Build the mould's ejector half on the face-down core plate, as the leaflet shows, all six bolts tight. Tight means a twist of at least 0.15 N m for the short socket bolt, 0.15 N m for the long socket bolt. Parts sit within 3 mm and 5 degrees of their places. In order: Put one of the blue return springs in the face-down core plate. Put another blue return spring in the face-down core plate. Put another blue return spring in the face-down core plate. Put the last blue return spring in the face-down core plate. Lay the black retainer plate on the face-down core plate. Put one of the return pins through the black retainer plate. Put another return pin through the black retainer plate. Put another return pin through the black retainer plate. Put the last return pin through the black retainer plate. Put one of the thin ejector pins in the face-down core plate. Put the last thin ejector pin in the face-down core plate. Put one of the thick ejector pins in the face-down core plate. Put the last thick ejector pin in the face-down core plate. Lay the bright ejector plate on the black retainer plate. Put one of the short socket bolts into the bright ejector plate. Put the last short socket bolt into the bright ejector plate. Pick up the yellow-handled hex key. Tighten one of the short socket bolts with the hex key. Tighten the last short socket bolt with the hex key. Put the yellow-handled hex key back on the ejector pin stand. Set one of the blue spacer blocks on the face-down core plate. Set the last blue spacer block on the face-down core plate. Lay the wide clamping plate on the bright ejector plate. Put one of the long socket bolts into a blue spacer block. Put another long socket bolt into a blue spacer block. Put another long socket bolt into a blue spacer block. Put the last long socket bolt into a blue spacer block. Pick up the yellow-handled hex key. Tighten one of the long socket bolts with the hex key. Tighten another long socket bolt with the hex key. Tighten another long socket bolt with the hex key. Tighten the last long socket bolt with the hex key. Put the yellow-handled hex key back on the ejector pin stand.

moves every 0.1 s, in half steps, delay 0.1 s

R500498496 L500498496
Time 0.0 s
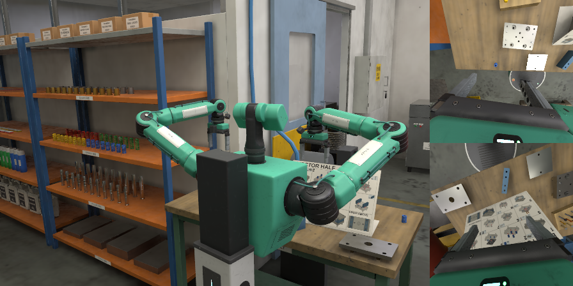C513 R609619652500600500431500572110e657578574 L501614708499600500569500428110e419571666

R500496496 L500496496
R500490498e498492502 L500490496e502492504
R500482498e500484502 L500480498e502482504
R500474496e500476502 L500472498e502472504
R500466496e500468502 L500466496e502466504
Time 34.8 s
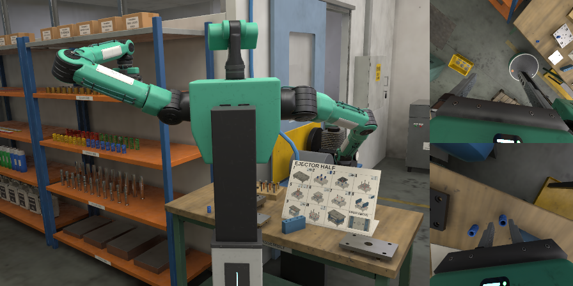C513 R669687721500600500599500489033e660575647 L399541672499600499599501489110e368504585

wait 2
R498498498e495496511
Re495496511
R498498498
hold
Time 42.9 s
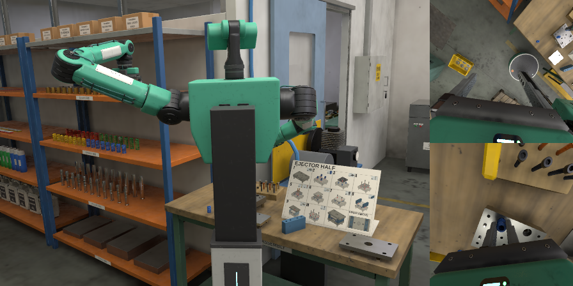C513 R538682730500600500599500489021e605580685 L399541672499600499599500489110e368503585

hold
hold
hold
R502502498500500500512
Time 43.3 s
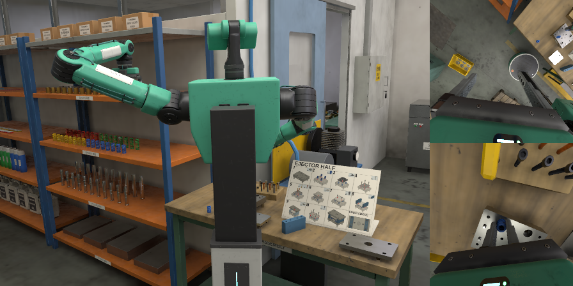C513 R538682730500600500599500489021e605581685 L399541672499600499599500489110e368503585

hold
hold
hold
hold
hold
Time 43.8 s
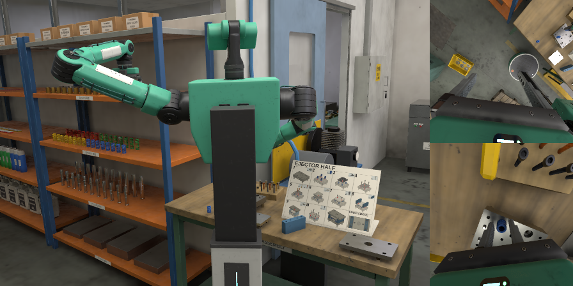C513 R538683730500600500599500489033e605581685 L399541672500600499599500489110e368503585

R504488498
R502478498
R502470498
R506466497
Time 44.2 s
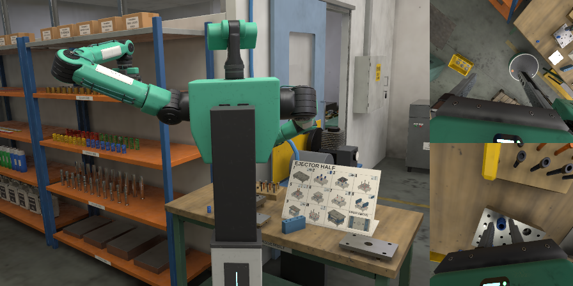C513 R538680730500600500599500489033e606580686 L399541672499600499599500490110e368503585

R520460500
R538462500
R567478502
R587498502e558486481
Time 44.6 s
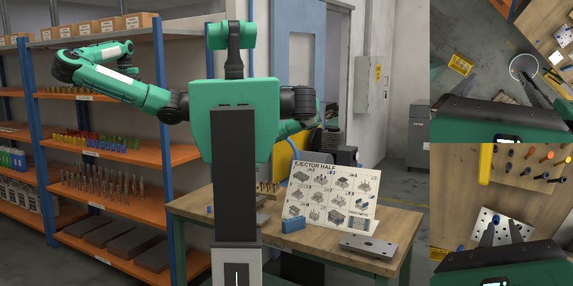C513 R546672731500600500599500489033e615574685 L399541672500600499599500489110e368503585

R597508501e560490477
R599508501e561492473
R598508499e559494471
R598508497
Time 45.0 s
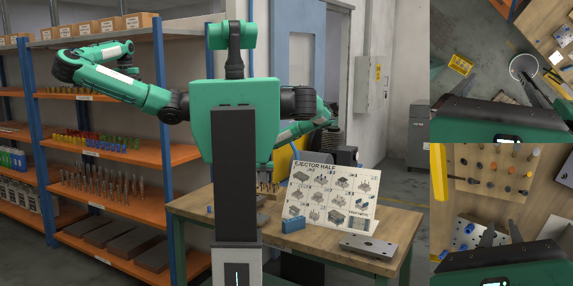C513 R564674731500600500599500489033e625572680 L399541672499600499599500489110e368504585

R600508496
R600508494
R602508492
R599508488
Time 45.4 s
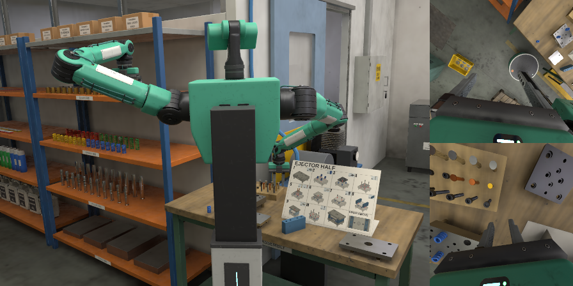C513 R586676730500600500599500489033e638571673 L399541672500600499599500489110e368504585

R599510487
R597510487e540492465
R597508485
R599508485
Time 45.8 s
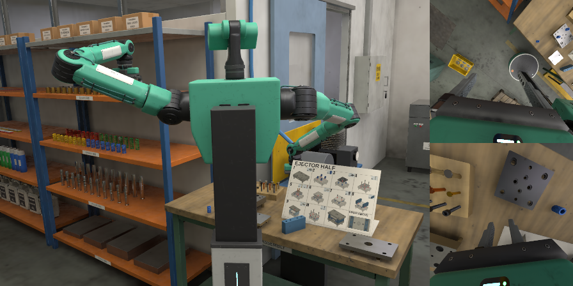C513 R607678728500600500599500489033e648570665 L399541672499600499599500490110e368504585

R598510481
R596508481
R596508479
R592508477
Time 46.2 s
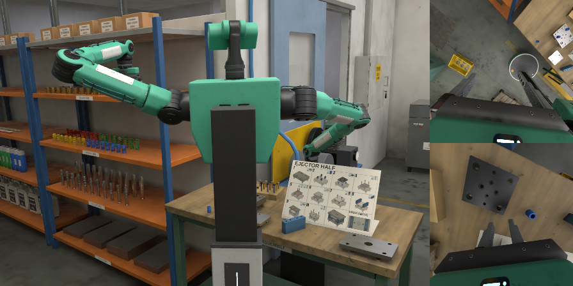C513 R629681724500600500599500489033e656570656 L399541672499600499599500489110e368504585

R580510479
R565514484e510502485
R541520489
R517522494
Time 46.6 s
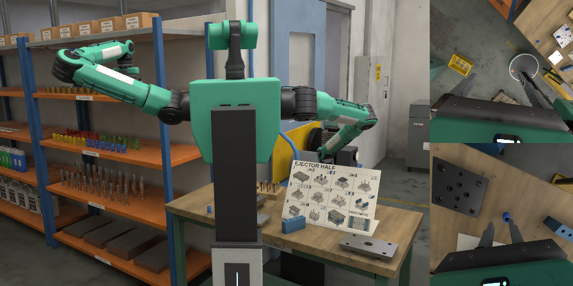C513 R645684720500600500599500489033e661570649 L399541671499600499599501489110e368504585

R506516497
R502506498
hold
hold
R500498498
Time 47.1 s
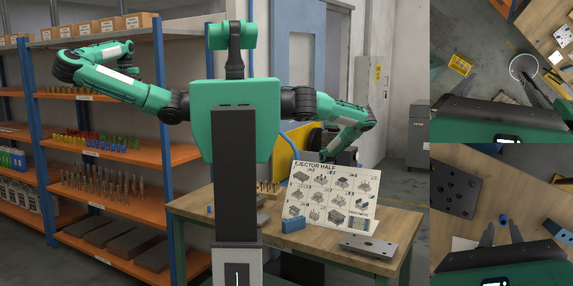C513 R646687719500600500599500489033e660572649 L399541672499600499599500489110e368504586

hold
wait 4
R498500498
hold
R500498498
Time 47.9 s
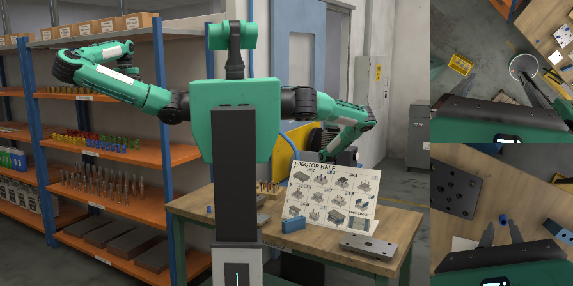C513 R646687720500600500599500489033e660572650 L399541672499600499599500489110e368504585

hold
R502500498
R503506494
R505514491
R503522494
R500528496
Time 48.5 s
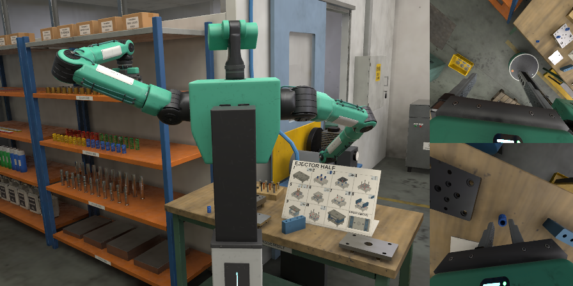C513 R647689719500600500599500489033e660573649 L399541672499600499599500489110e368504586

R500524498
R502518498
R500508498
hold
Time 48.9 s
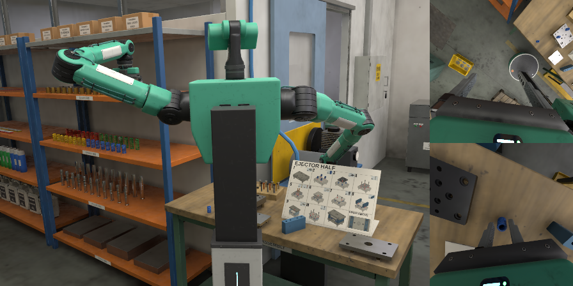C513 R647694718500600499599500489033e658576650 L399541672499600499599500489110e368504586

hold
hold
R502498498500500500467
hold
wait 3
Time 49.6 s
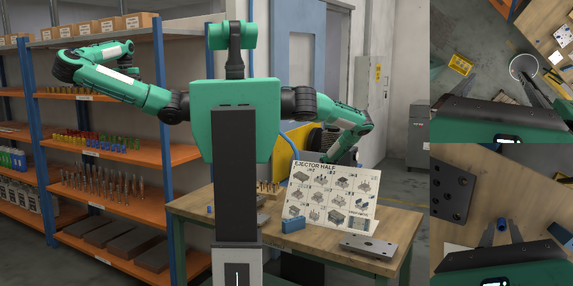C513 R647694718500600500599500489033e658577650 L399541672499600499599500489110e368504585

hold
hold
hold
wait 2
R498480498
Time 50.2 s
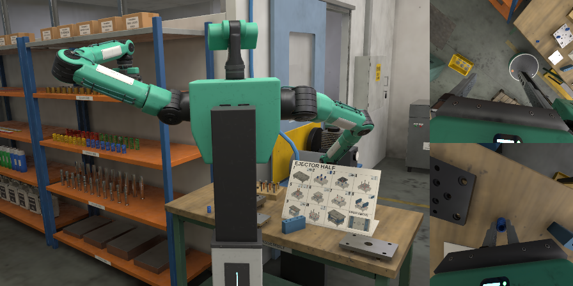C513 R647694718500600499599500489021e658577650 L399541672499600499599500489110e368504585

R490460501
R469452510
R442456517
R420468521
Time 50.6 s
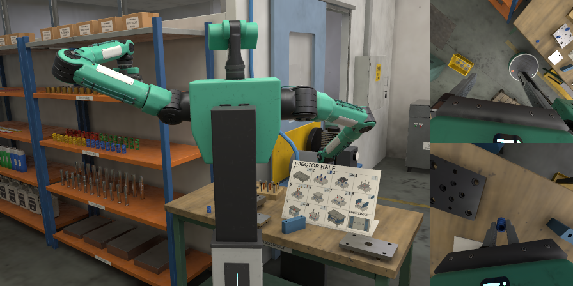C513 R642687720500600500599500489021e660573650 L399541671499600499599501490110e368504585

R410480524e470494540
R406486521e465496544
R402484519
R405484513
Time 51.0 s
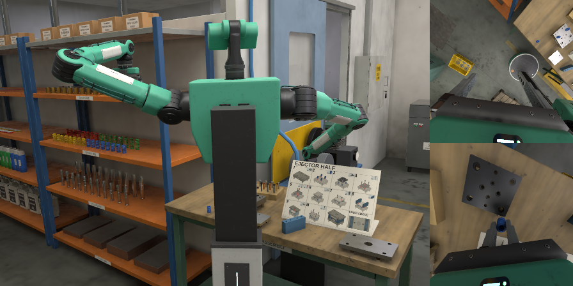C513 R622683726500600500599499489021e654571658 L399541672499600499599500490110e368503586

R406484509
R404484503
R403484501
R405486497
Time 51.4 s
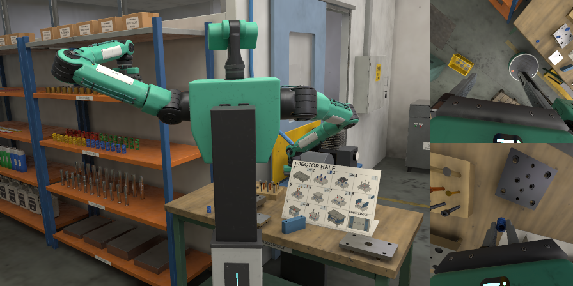C513 R599679728501600500599499489021e645571667 L399541672499600499599500489110e368504585

R402486491e456498537
R404486485
R405484481
R407484477
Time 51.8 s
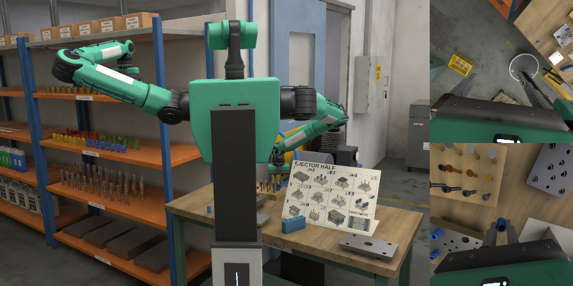C513 R580677726501600500599499489021e638571673 L399541672499600499599500489110e368504585

R408484474500500500500
R416486473
R429490476
R441498477
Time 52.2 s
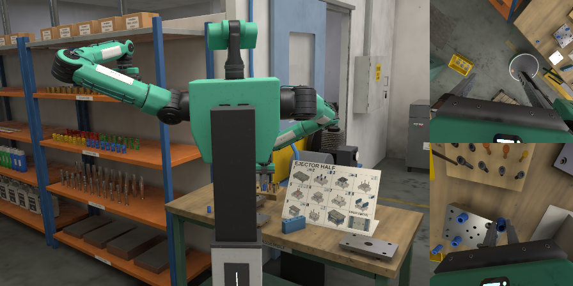C513 R560674721501600500599499488021e629572678 L399541672499600499599500489110e368504585

R454504481
R475510489e475506511
R491516493
R500512496
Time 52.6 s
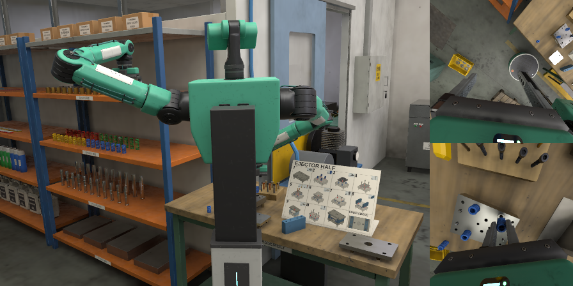C513 R551676718501600500599499489021e623574681 L399541672499600499599500489110e368504585

R500506496
hold
hold
R502498498
hold
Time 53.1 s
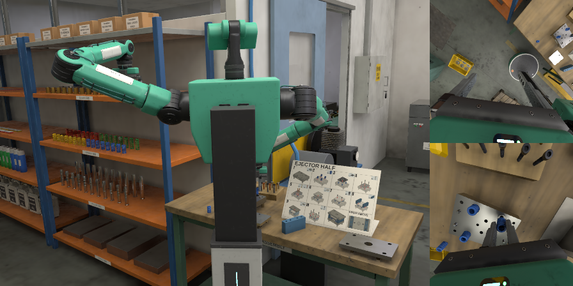C513 R551677718501600500599499489021e622575681 L399541672500600499599500489110e368504585

hold
hold
hold
hold
hold
R504498498
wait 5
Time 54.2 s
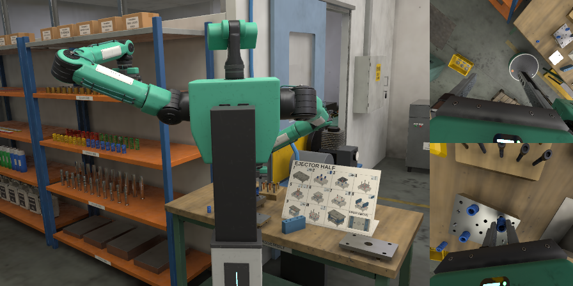C513 R551677718501600500599499489021e622575681 L399541672500600499599500489110e368504585

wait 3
R502500498
R502504498500502500500
R502508498500504500500
R500508498
R502508498
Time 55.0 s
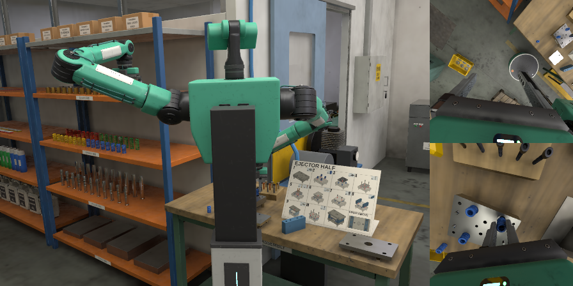C513 R551679718501600500599499487021e622576681 L399541672499600499599500489110e368504585

R502508498
R502508498
R502508498
R502508498
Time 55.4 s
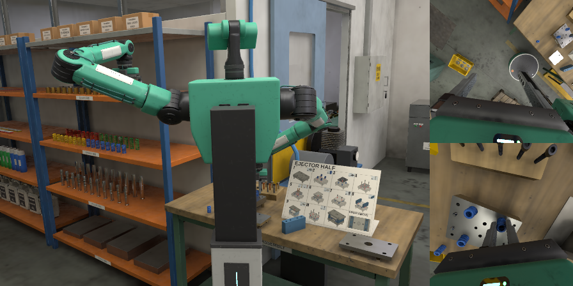C513 R551681718501600500599499487021e621577681 L399541672499600499599500489110e368504585

R502508498
R502506498
hold
hold
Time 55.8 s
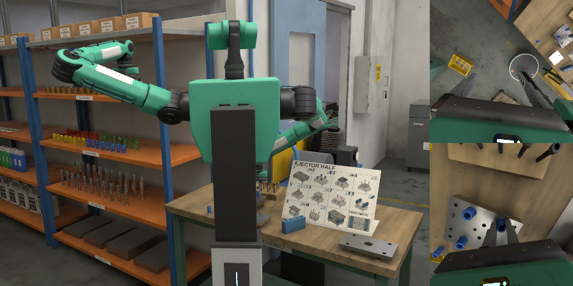C513 R551683718501600500599499487021e621578681 L399541672499600499599500489110e368504585

R502500498500500500512
hold
hold
hold
hold
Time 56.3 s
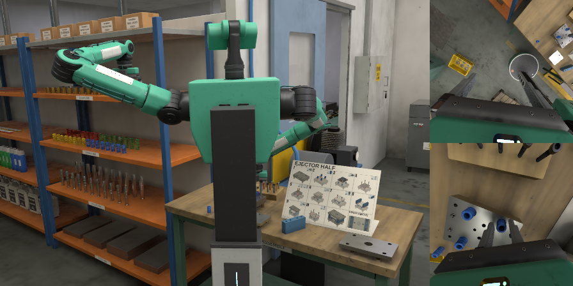C513 R551683718501600500599499487033e621578681 L399541672500600499599500489110e368504585

hold
R502488500
R502478500
R502470498
R499466494
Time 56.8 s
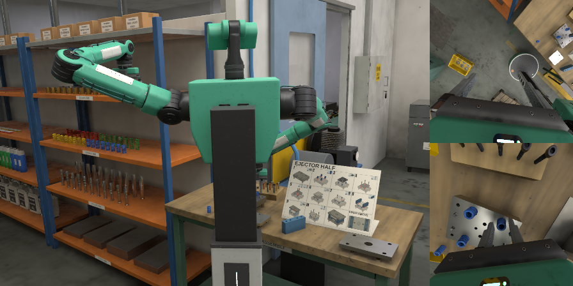C513 R551680718501600500599499487033e621577681 L399541672500600499599500489110e368504585

R490460485
R477456474
R459470456
R443488440
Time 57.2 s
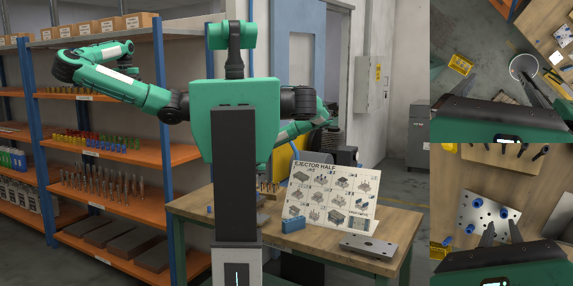C513 R548672715501600500599499487033e623573681 L399541672499600499599500489110e368504585

R431496429e459510515
R427498426e453512515
R429498428e453516513
R440498436e457514511
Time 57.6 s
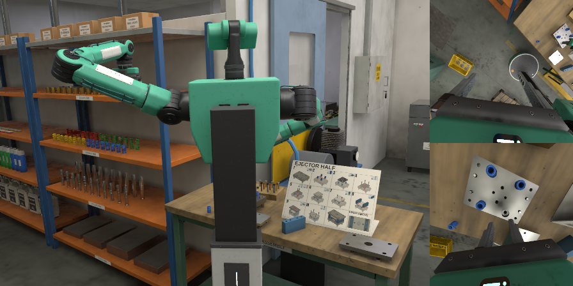C513 R530671698501600500599499487033e613575685 L399541672500600499599500489110e368504585

R454496449e463512508
R468496463
R484498482500500502500
hold
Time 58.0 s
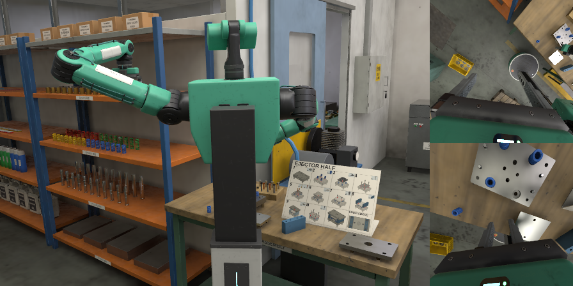C513 R523670691501600500599499487033e608577686 L399541672499600499599500489110e368503586

hold
hold
B504507500
B512519500
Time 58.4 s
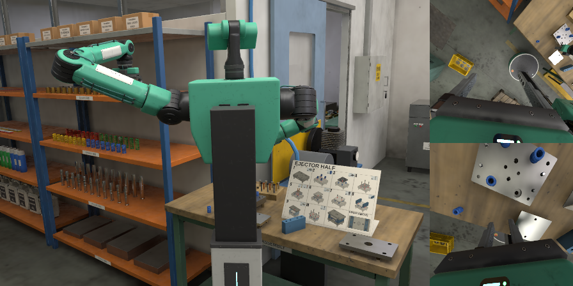C513 R522670691500600500599500487033e608578686 L399541672499600499599500489110e368503586

B521531499
B527540499
B531546499
B530546500
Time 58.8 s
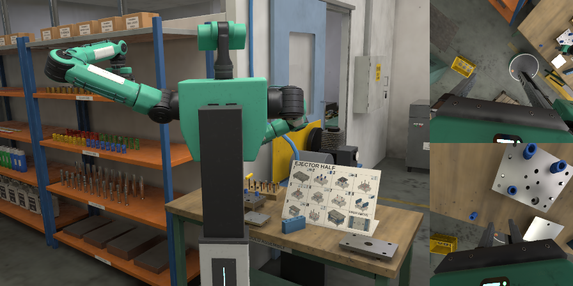C513 R509670702500600500599500487033e596578695 L386541683499600499599501489110e357503596

B527542500
B522534500
B515522500
B507510500
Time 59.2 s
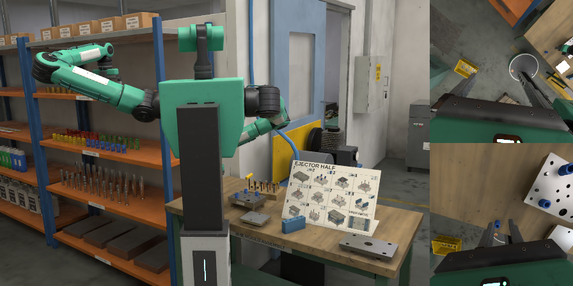C513 R492671715500600500599500487033e579577710 L368542697500600499599500489110e339503610

R507498495
hold
hold
hold
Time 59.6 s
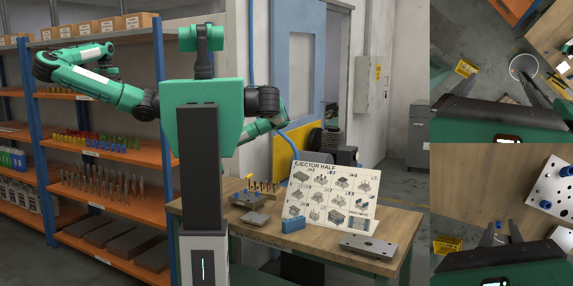C513 R493670715500600500599500487033e578577710 L370540696499600499599501489110e338503610

hold
hold
hold
hold
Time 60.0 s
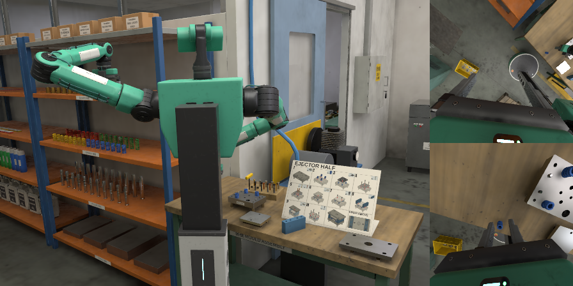C513 R492671716500600500599500487033e577578711 L368541697500600499599500489110e338504611

hold
R497510488
R487524477
R482538464
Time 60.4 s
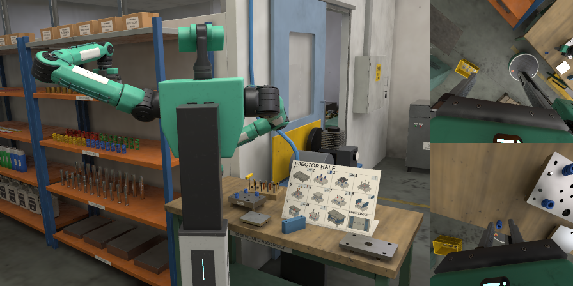C513 R491673713500600500599500487033e576580710 L369541697499600499599500489110e338504611

R479548456
R481548454
R483540460
R491530475
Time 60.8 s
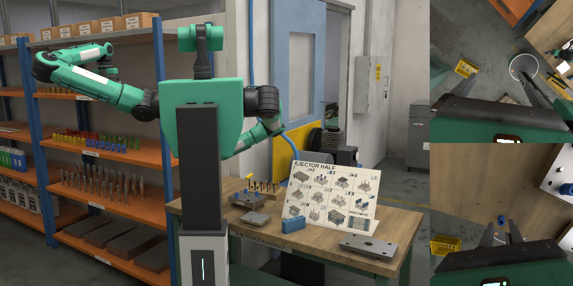C513 R487682705500600500599500487033e572587709 L369541697500600499599500489110e338504611

R494522487
R499512494
R502506496
hold
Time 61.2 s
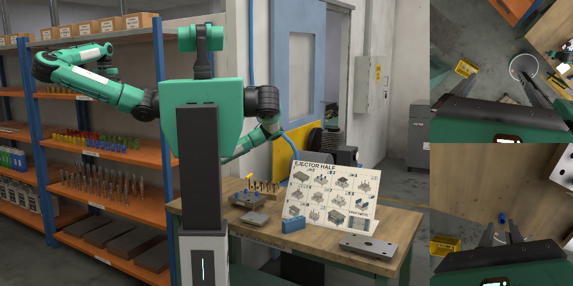C513 R486687703500600500599500487033e569591707 L369541697499600499599500489110e338503611

hold
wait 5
R500498500
hold
hold
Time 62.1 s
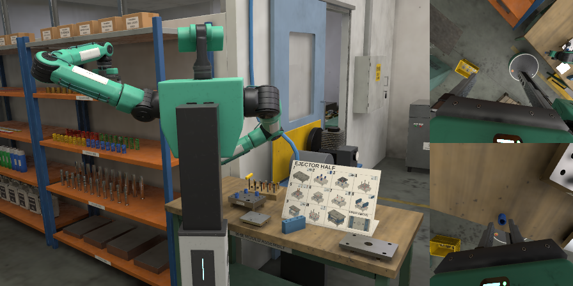C513 R486687703500600500599500487033e569591707 L369541697499600499599500489110e338503611

hold
R502508496
R504518496e492506499
R504524498
R502526500
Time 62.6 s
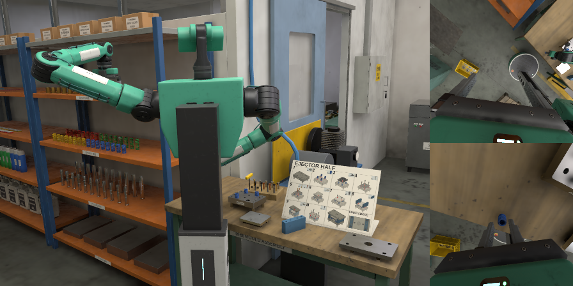C513 R486689702500600500599500487033e569592707 L369541697499600499599500489110e338504611

R502522498
R502516496
hold
R500502498
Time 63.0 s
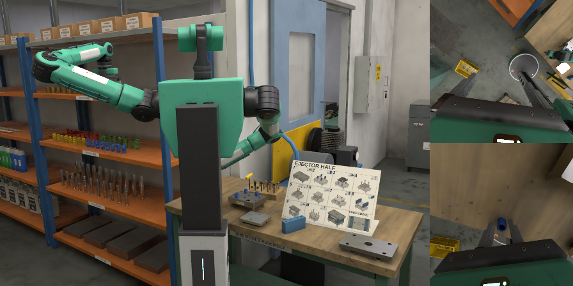C513 R486694703500600500599500487033e568594706 L369541697499600499599500489110e338504611

R500498500500500500467
hold
hold
hold
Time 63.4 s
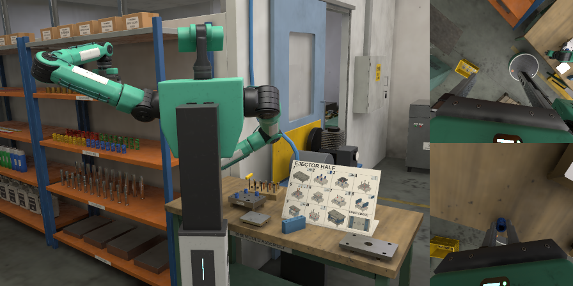C513 R486694703500600500599500487021e568595705 L369541697499600499599500489110e338504611

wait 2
R508480497
R516462498
R538456500
R564460497e559462503
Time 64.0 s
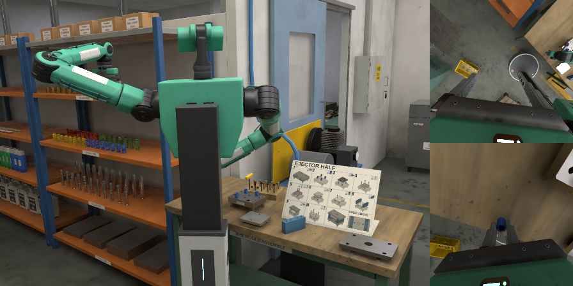C513 R487690703500600500599500487021e570592706 L369541697500600499599500489110e338504611

R582462499e574458497
R593464499e583458488
R596468497e585458482
R598468497e584454478
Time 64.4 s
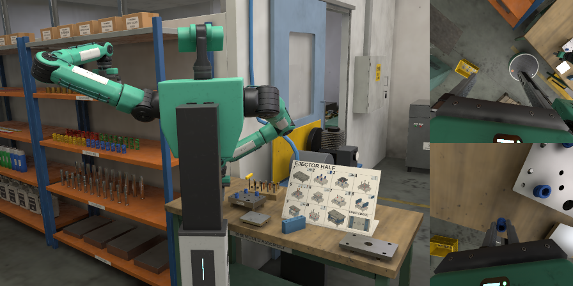C513 R503682703500600500599500487021e586584705 L369541697500600499599500489110e338503611

R594468497
R589468500500500498500
R580472499
R568480498e553466472
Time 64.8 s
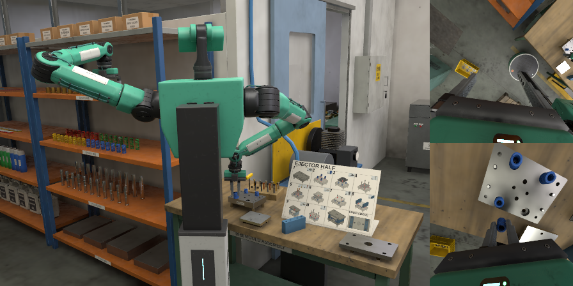C513 R524675703500600500599500487021e605574699 L369541697500600499599500489110e338504611

R554494498e541478475
R544508499e528490481
R528516499
R510516499
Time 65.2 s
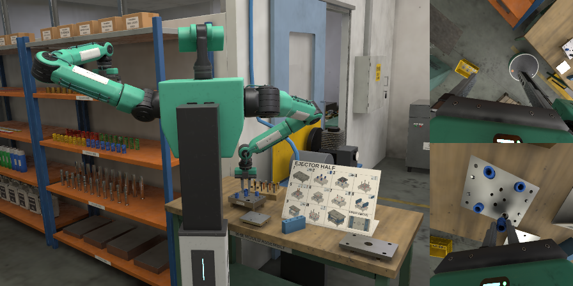C513 R536674702501600500599499487021e614569693 L369541697500600499599500489110e338504611

R504512498
R502508498
hold
hold
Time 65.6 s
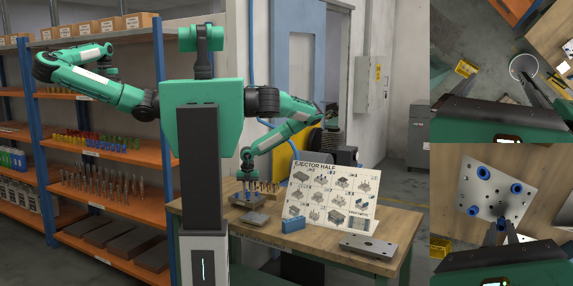C513 R538677703501600500599499487021e614571692 L369541697500600499599500489110e338504611

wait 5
R502500498
R502504498500500502500
R500508496
R500508498500500502500
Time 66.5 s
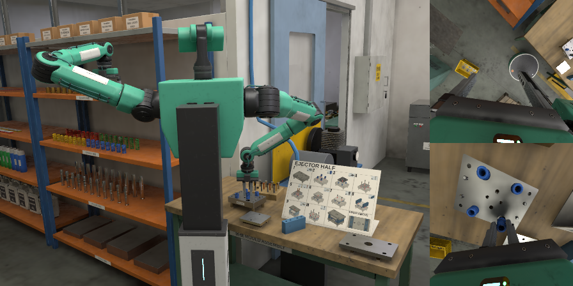C513 R538678703500600500599500487021e615571692 L369541697499600499599500489110e338504611

R502510498
R502510498
R502508496
R502498498
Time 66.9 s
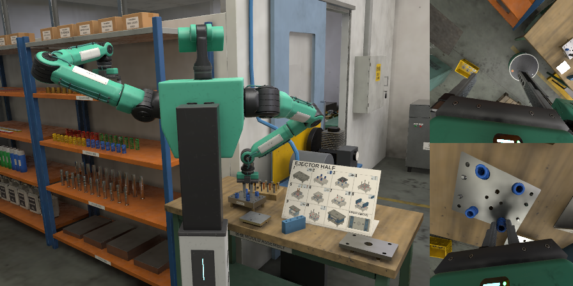C513 R538679703500600500599500487021e614573692 L369541697499600499599500489110e338504611

hold
hold
hold
hold
